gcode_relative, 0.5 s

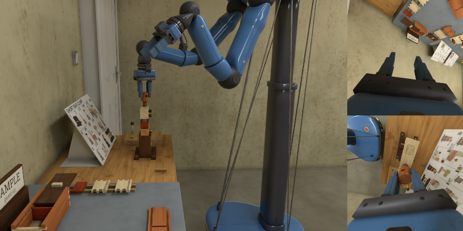R 582 73 293, 1 1 -100, 90 44 1, 33. L 543 484 507, 66 39 -64, -50 87 1, 52. Base. Camera 499 1584 540, -4 -97 -23, -100 4 0

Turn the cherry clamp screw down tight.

T1 G91 G1 X-0.3 Y0.1 Z-0.9 A0.4 B0.7 C-57.0 S47.9
